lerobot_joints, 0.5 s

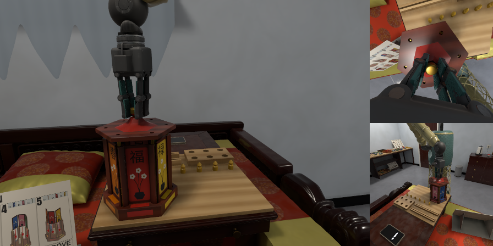R joints 132 15 41 103 -50 -54 -70, 713 -14 486, 0 0 -100, -80 -60 0, 23. Torso joints 666. Base. Camera 166 191 599, 82 -52 -25, -54 -84 -1
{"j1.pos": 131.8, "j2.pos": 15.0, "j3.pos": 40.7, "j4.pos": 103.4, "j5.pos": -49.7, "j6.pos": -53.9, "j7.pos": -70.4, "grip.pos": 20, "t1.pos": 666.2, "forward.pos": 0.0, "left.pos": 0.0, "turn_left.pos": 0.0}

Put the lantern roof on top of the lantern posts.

{"j1.pos": 130.9, "j2.pos": 14.5, "j3.pos": 40.0, "j4.pos": 103.7, "j5.pos": -50.5, "j6.pos": -52.4, "j7.pos": -69.9, "grip.pos": 12, "t1.pos": 666.4, "forward.pos": 0.0, "left.pos": 0.0, "turn_left.pos": 0.0}
